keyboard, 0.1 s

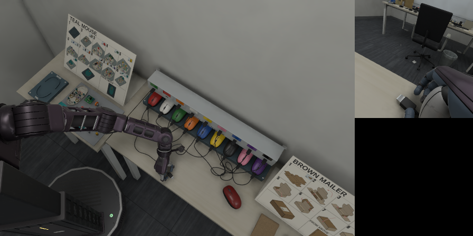R -11 1282 330, 34 91 -21, -52 0 -86, 14, tips 14 20 90, 14 58 91, 5 36 62, -8 34 55, -18 33 49. Base. Camera 1293, 2 90 43, 100 -2 0

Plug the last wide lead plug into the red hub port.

> f4 s1
